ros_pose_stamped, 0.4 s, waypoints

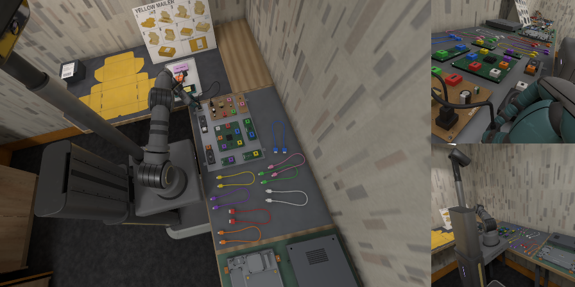R 247 390 46, 58 -6 -81, 2 -100 9, 3, tips 15 27 104, 13 47 105, 6 37 53. Base. Camera 307 -238 903, -2 41 -91, 97 -22 -12
pose: {position: {x: 0.2469, y: 0.3898, z: 0.0464}, orientation: {x: 0.952, y: 0.023, z: 0.303, w: 0.039}}
gripper: {position: 0.0027}
thumb: {thumb_x: 0.0154, thumb_y: 0.0272, thumb_z: 0.1038}
index: {index_x: 0.0135, index_y: 0.0474, index_z: 0.1049}
middle: {middle_x: 0.0056, middle_y: 0.0375, middle_z: 0.0528}
base: {forward: 0.0000, left: 0.0000, turn_left: 0.000}

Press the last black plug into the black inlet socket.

pose: {position: {x: 0.2426, y: 0.3902, z: 0.0380}, orientation: {x: 0.953, y: 0.024, z: 0.300, w: 0.038}}
gripper: {position: 0.0000}
thumb: {thumb_x: 0.0165, thumb_y: 0.0497, thumb_z: 0.0942}
index: {index_x: 0.0182, index_y: 0.0240, index_z: 0.0930}
middle: {middle_x: 0.0055, middle_y: 0.0375, middle_z: 0.0540}
base: {forward: 0.0003, left: 0.0000, turn_left: 0.000}
